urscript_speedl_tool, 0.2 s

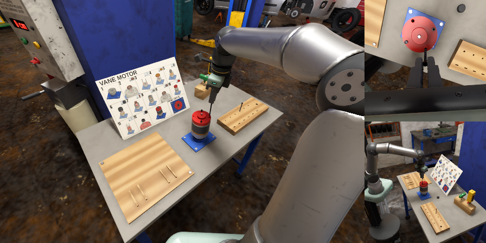R 119 401 524, -8 100 3, 44 1 90, 7. Base. Head 2 45. Camera 645, 0 71 70, 100 0 0

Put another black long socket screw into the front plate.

speedl(in_tool([-0.007, 0.002, 0.025, 0.00, 0.00, 0.00]), a=5)
rq_move(255)
set_base([0.000, 0.000, 0.00])
set_head([0.00, 0.00])
